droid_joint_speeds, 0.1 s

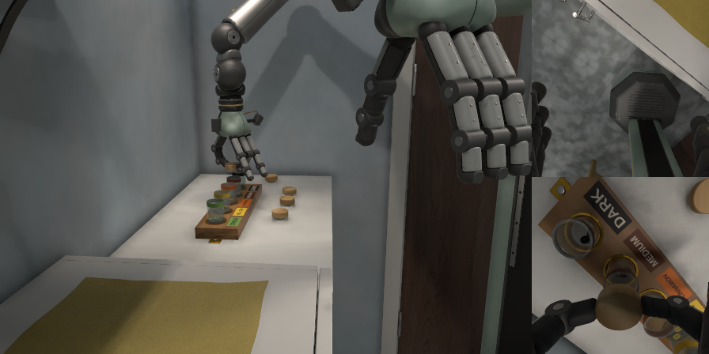R joints 43 89 -83 99 -51 -7 -13, 318 -557 91, 0 0 -100, -36 93 0, 32, tips 0 -27 129, 23 87 141, 0 23 130, -23 87 141. L joints 108 47 -114 124 -74 4 -105, 433 219 289, 0 0 -100, 0 -100 0, 126, tips 0 76 145, 23 -74 147, 0 -74 147, -23 -74 147. Torso joints 853. Base. Camera 711 522 360, -40 -88 -25, -91 41 -2

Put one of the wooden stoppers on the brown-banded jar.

[0.01, -0.02, 0.01, 0.00, -0.04, -0.02, 0.04, 0.87, 0.000, 0.000, 0.000, 0.000, 0.000, 0.000, 0.000, 0.000, 0.000, 0.000, 0.000, 0.000, 0.00, 0.00, 0.00, -0.01, 0.00, 0.00, -0.01, 0.00, 0.000, 0.000, 0.000, 0.000, 0.000, 0.000, 0.000, 0.000, 0.000, 0.000, 0.000, 0.000, 0.000, 0.000, 0.000, 0.00]
